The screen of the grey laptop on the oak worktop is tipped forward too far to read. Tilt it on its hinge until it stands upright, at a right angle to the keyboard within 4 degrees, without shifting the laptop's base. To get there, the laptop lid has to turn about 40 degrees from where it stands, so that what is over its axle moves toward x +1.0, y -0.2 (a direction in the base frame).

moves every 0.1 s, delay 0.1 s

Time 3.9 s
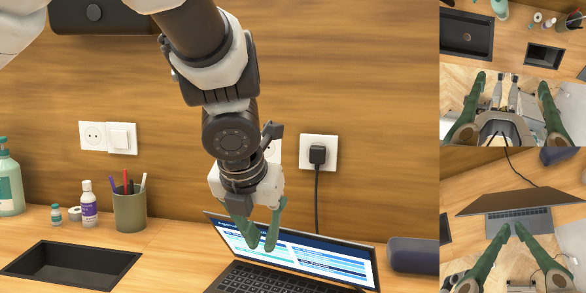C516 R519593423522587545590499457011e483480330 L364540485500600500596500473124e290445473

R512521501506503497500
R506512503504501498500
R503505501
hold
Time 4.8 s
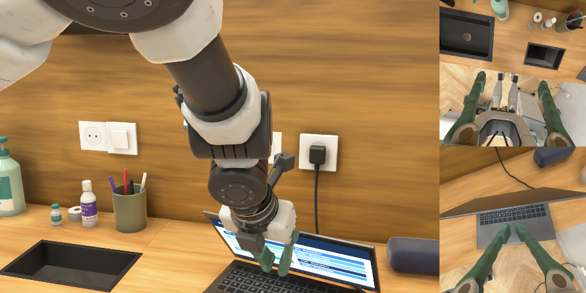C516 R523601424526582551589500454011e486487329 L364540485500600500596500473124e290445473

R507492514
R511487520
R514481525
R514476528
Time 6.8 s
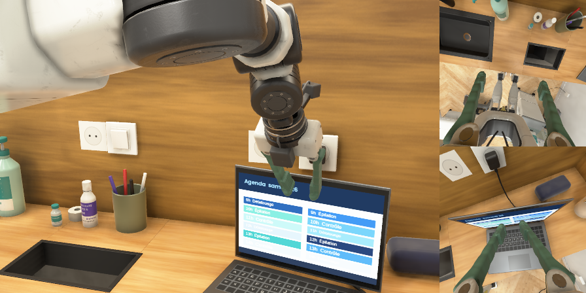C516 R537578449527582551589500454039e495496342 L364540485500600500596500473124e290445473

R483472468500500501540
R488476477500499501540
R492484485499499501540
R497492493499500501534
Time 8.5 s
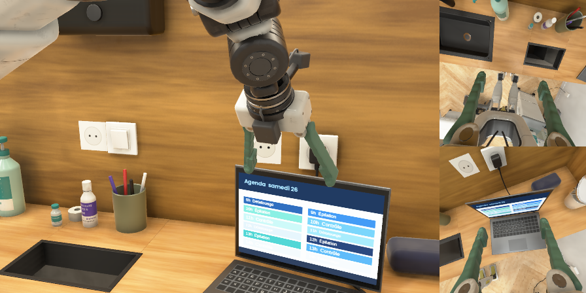C516 R529565435526582551589500454124e483483328 L364540485500600500596500473124e290446472

hold
hold
hold
hold
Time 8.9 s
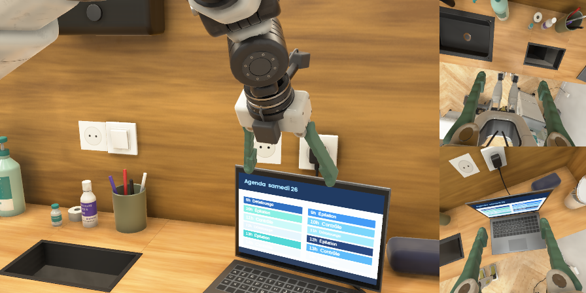C516 R529565435526582551589500454124e483483328 L364540485500600500596500473124e290446472

done
